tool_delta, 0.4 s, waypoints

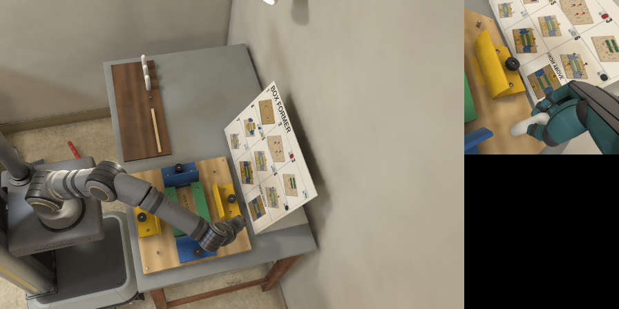R 124 1298 429, 2 100 0, 74 -1 67, 9, tips 12 27 104, 19 49 105, 3 49 104. Base. Camera 1375, 8 88 47, 100 -9 0

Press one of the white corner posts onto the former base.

R499500494500500500504t500498500i500503500m499503501 B500500500
